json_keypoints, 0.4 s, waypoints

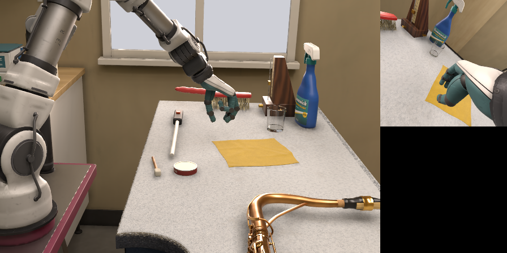R 723 344 981, 0 0 -100, 98 22 0, 25, tips 15 27 124, 24 67 125, 6 67 125, -10 40 66. Camera 663 -1022 1416, -2 95 -32, 100 3 2
{"arm": {"points": [723.3, 344.7, 1101.1, 701.2, 339.5, 981.1, 745.2, 349.2, 981.0], "thumb": [14.8, 26.9, 123.8], "index": [24.0, 66.9, 125.0], "middle": [6.0, 67.0, 124.9], "ring": [-9.8, 40.2, 66.3]}}

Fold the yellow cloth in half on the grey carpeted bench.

{"arm": {"points": [733.2, 342.0, 1078.9, 710.8, 337.1, 958.8, 756.1, 347.1, 958.9], "thumb": [14.7, 26.4, 123.7], "index": [24.1, 67.3, 125.0], "middle": [6.0, 67.4, 125.0], "ring": [-9.8, 40.2, 66.6]}}
